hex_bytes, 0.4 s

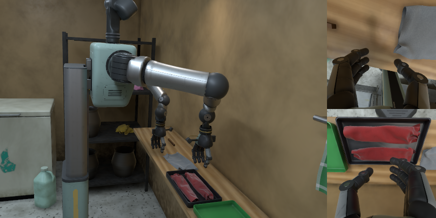R 223 546 1256, 0 100 0, -39 0 92, 39, tips 0 -29 145, 23 28 147, 0 27 147, -23 27 147. L 12 648 1668, 1 100 -1, 47 -1 -88, 59, tips 0 40 145, 23 -37 147, 0 -37 147, -23 -37 146. Base. Camera 691, 1 23 97, 100 -6 0

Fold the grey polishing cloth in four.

800800800800800800B0E80080080080080080080080080080080080092F9677CC8008008009298007D58008008188008008187FF8008207FF800800800
